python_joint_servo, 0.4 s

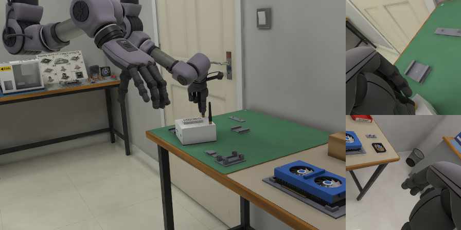R joints -14 8 119 5 -68 4, 400 -300 303, 0 0 -100, 100 0 0, 96, tips 15 -12 123, 26 105 124, 5 106 125, -16 106 122, -40 102 103. L joints -16 -4 77 -35 -84 134, 209 343 102, 2 1 -100, 54 -84 0, 9, tips 15 -34 125, 22 -59 125, 5 -58 125, -11 -40 66, -27 -38 59. Torso joints 764. Base. Camera 885 -922 475, -53 81 -26, 85 53 -7
right.servo_j([-0.247, 0.135, 2.078, 0.092, -1.180, 0.070])
right.gripper.move(0.096)
right.move_thumb(0.015, -0.012, 0.123)
right.move_index(0.026, 0.105, 0.124)
right.move_middle(0.005, 0.106, 0.125)
right.move_ring(-0.016, 0.106, 0.122)
right.move_little(-0.040, 0.102, 0.103)
left.servo_j([-0.272, -0.067, 1.336, -0.609, -1.461, 2.332])
left.gripper.move(0.009)
left.move_thumb(0.015, -0.034, 0.125)
left.move_index(0.022, -0.059, 0.125)
left.move_middle(0.005, -0.058, 0.125)
left.move_ring(-0.011, -0.040, 0.066)
left.move_little(-0.027, -0.038, 0.059)
torso.move(0.764)
base.move(0.000, 0.000, 0.000)

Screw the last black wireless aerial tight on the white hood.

right.servo_j([-0.248, 0.137, 2.078, 0.094, -1.181, 0.071])
left.servo_j([-0.132, 0.018, 1.275, -0.211, -1.750, 2.793])
left.gripper.move(0.000)
left.move_thumb(0.015, -0.041, 0.123)
left.move_index(0.021, -0.056, 0.124)
left.move_middle(0.005, -0.054, 0.124)
left.move_ring(-0.012, -0.040, 0.066)
left.move_little(-0.028, -0.037, 0.059)
